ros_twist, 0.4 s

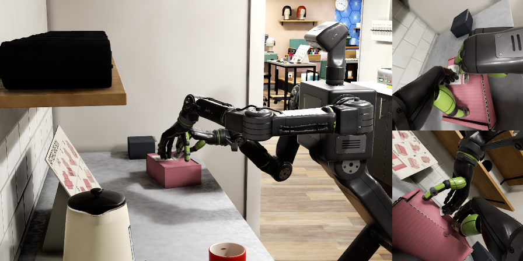R 539 -168 97, 76 -11 -64, 65 15 74, 0, tips 16 39 124, 21 51 125, 4 51 124, -12 49 121, -27 50 110. L 560 -107 92, 1 9 -100, -61 79 6, 78, tips 15 0 124, 21 -93 126, 4 -93 125, -13 -94 122, -28 -96 107. Base. Camera 815 1769 576, -17 -97 -20, -99 17 0

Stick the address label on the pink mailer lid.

right_twist: {linear: {x: 0.008, y: 0.002, z: 0.008}, angular: {x: 0.00, y: 0.00, z: 0.00}}
right_gripper: {position: 0.000}
right_thumb: {thumb_x: -0.003, thumb_y: -0.035, thumb_z: 0.012}
right_index: {index_x: 0.001, index_y: 0.016, index_z: 0.005}
right_middle: {middle_x: -0.001, middle_y: 0.011, middle_z: 0.002}
right_ring: {ring_x: -0.003, ring_y: 0.017, ring_z: 0.007}
right_little: {little_x: 0.001, little_y: 0.005, little_z: 0.000}
left_twist: {linear: {x: 0.000, y: 0.000, z: 0.000}, angular: {x: 0.00, y: 0.00, z: 0.00}}
left_gripper: {position: 0.084}
left_thumb: {thumb_x: 0.000, thumb_y: 0.000, thumb_z: 0.000}
left_index: {index_x: 0.001, index_y: -0.003, index_z: 0.000}
left_middle: {middle_x: 0.000, middle_y: 0.000, middle_z: 0.000}
left_ring: {ring_x: 0.000, ring_y: 0.000, ring_z: 0.000}
left_little: {little_x: 0.000, little_y: 0.000, little_z: 0.000}
cmd_vel: {linear: {x: 0.000, y: 0.000}, angular: {z: 0.000}}
